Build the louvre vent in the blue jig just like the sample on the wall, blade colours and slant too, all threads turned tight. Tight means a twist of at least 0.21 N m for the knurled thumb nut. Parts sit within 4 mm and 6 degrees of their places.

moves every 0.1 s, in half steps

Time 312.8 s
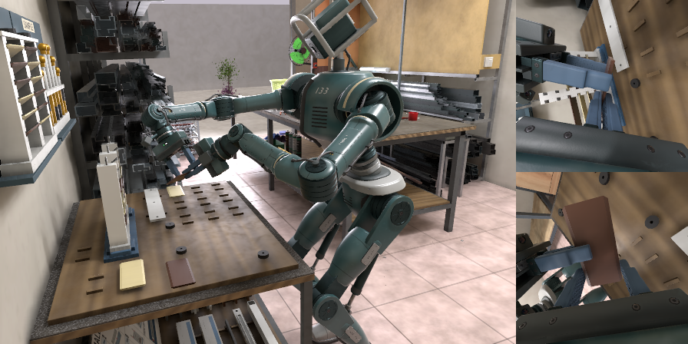C518 R441589534549582472418555518057e462546606 L439584525418555517550582472004e530569458

hold
R500500500500500500517
L500500500
R498498502
hold
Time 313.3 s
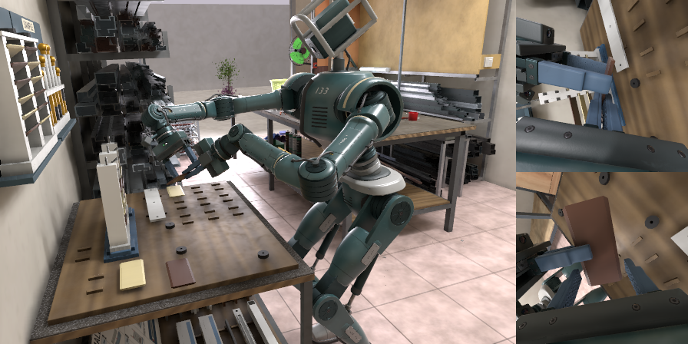C518 R441589534549582472418555518075e462546606 L439584525418555517550582471004e530569458

hold
hold
R498496500
R491484505
R482472515
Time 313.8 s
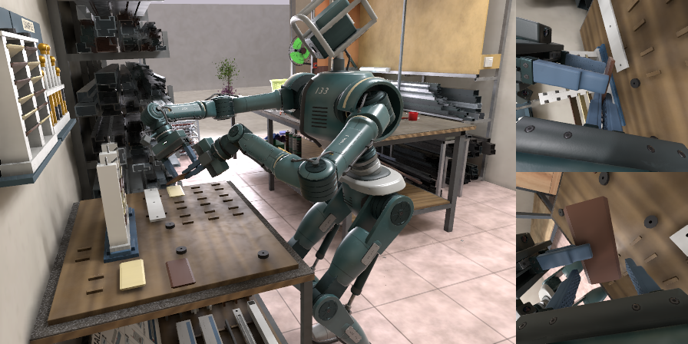C518 R440587534549582472418555518074e462545606 L439584525418555517550582471004e530569458

R469478539501494508500
R461494564502484516500 L496498499500498500500
R457522589506476525500 L482490488502490500500
R459548603507470531500 L462478473506478499500e476488516
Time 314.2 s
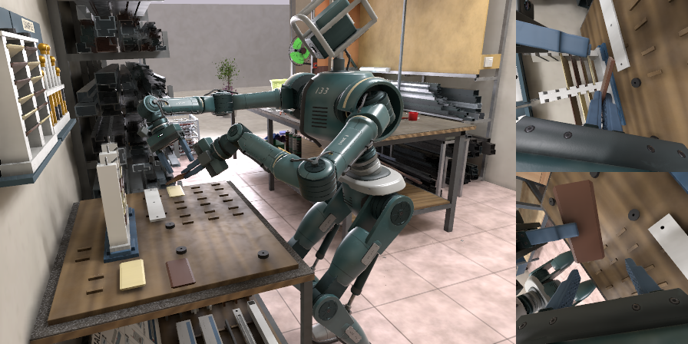C518 R432586546543588478412546510074e461542612 L438583524418555515550582473004e530569459

R460562611509468533500 L430462454510460499500e458480530
R460564611509468535500 L406446439512446498500e441474549
R460562609509466535500 L397440432514438500500e432466563
R460560609507466533500 L401442432514438500500
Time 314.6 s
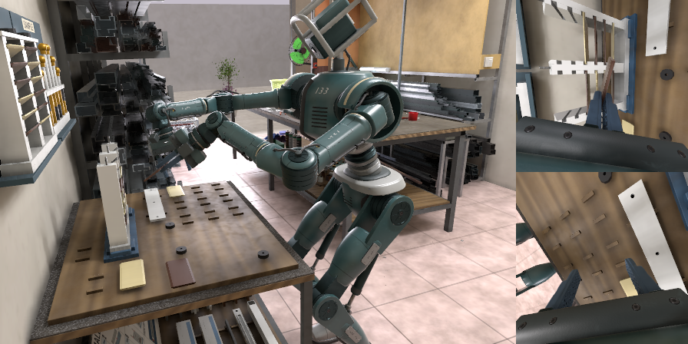C518 R424599569524597492403523490074e462544629 L420574512418556491556583499004e519564468

R459558605507468533500 L423454445512450500500
R460556599507470531500 L448468463508466501500
R471542577508478525500 L475484481504482501500
R481526551504486516500 L491494493
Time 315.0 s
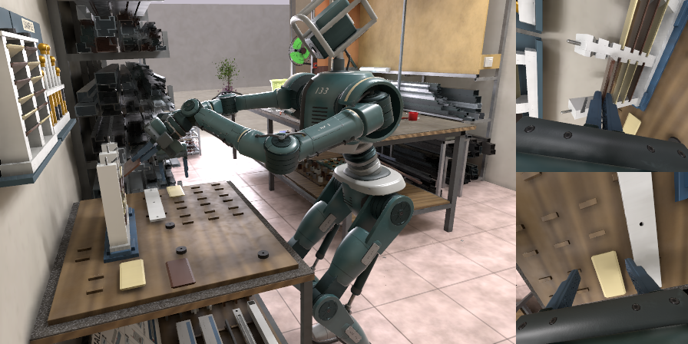C518 R416610589503600499405503470074e465547644 L409566504422557474554582519004e510558478

R491512524503492508500
hold
hold
hold
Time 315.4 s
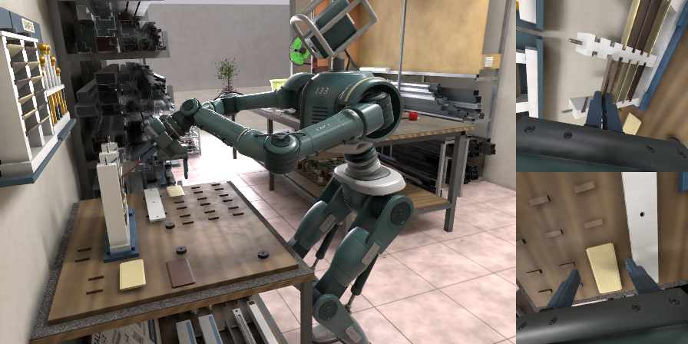C518 R415612592500600500406500466074e466547647 L408566504422557473553582520004e510557478

R498518500 L494504499500500498500
R498540500 L487508496
R498562502 L481512495
R500566502 L481516493498500500500
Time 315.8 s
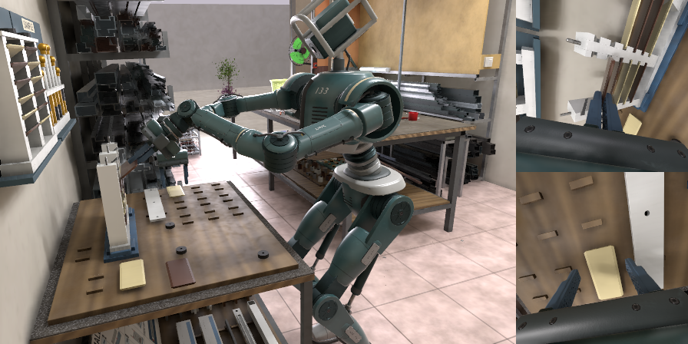C518 R415619592500600500406500466074e466550645 L406568503423558473554582520004e510557479

R500558502 L477518493
R500540500 L473522492
R500522500 L466524489
R500508500500498500470 L466528487e488490518
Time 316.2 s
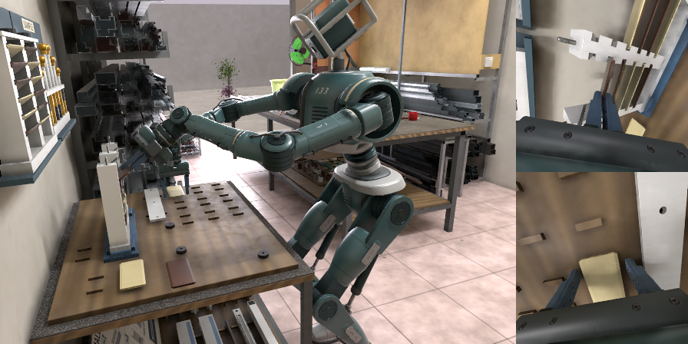C518 R415628593500600500406500466074e466554644 L400572501423557473554582519004e508557483

L472522490
L481514493
L490508498
hold
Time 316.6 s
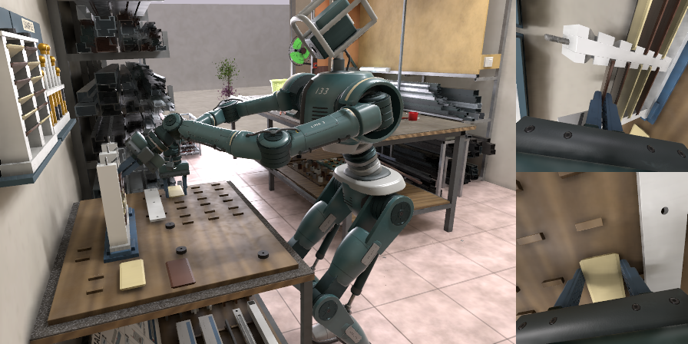C518 R415628593500600500406500466057e466554644 L396576500423557473554582519004e506556485

hold
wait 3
L500500500500500500510
L500500500500500500509
hold
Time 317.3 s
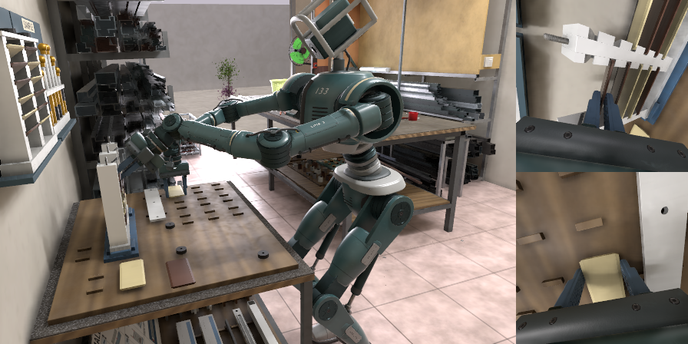C518 R415628593500600500406500466057e466554644 L396576500423557473554582519012e506556485

hold
L502498500
hold
L510492502
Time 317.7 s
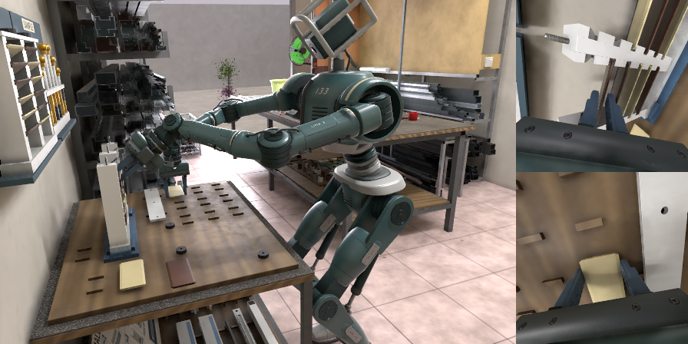C518 R415628593500600500406500466057e466554644 L396575500423557473554582519013e507556485

L524482509
R500488500 L544474524498506500509
R500466500 L563472545496518501500
R503442481497508494500 L577480571490534499500
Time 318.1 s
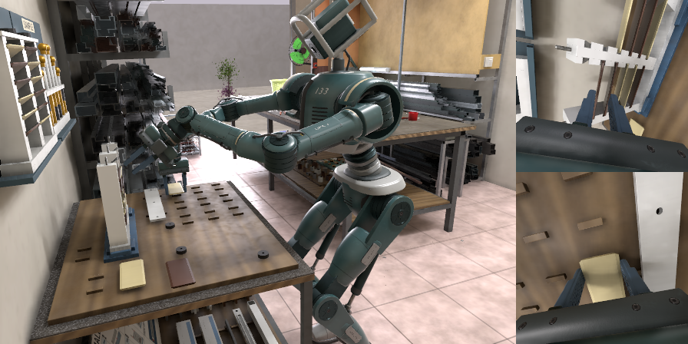C518 R415624593501600500406501466057e466553645 L406570506420556478555583513022e510557479

R511422450491522483500 L582494593486548502500e531514451
R520414418486536472500 L585508609482560503500
R525412397483544464500 L585512613482564503500
R528414387480550460500 L586512615482564501500
